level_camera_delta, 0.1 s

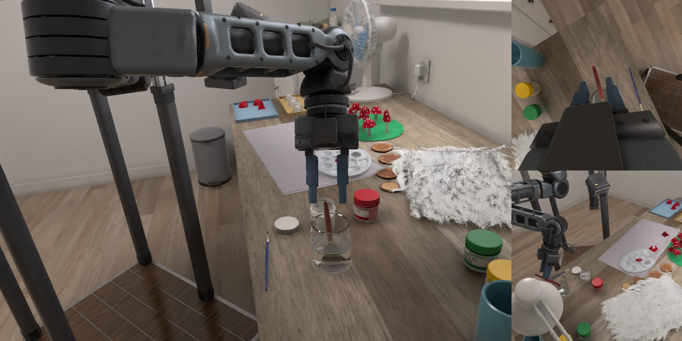R 79 301 529, -9 88 -46, -98 0 20, 34. Camera 469, -5 42 91, 99 11 0

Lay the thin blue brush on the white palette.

R498486512502500500500
